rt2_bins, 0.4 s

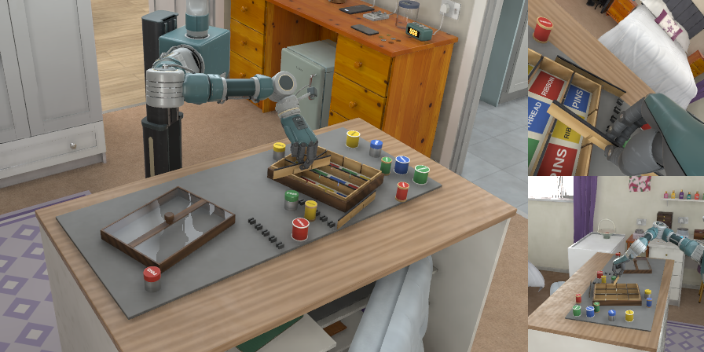R 557 -246 1051, 3 -6 -100, 88 -48 6, 0, tips 15 39 124, 23 53 125, 6 52 125, -10 43 56, -22 42 50. Base. Camera 1087 -1646 1913, -36 78 -52, 90 44 4

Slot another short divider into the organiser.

0 151 190 127 127 127 178 255 128 128 128 128 128 128 128 128 128 128 128 128 128 128 128 128 128 128
